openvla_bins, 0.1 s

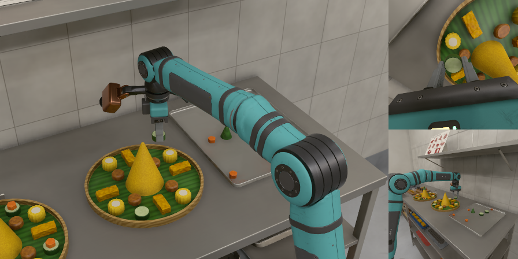R -101 11 1558, -1 81 58, 11 58 -81, 37. Base. Camera 1023, 2 -81 -58

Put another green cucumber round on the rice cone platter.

112 134 119 128 128 128 82 128 128 128
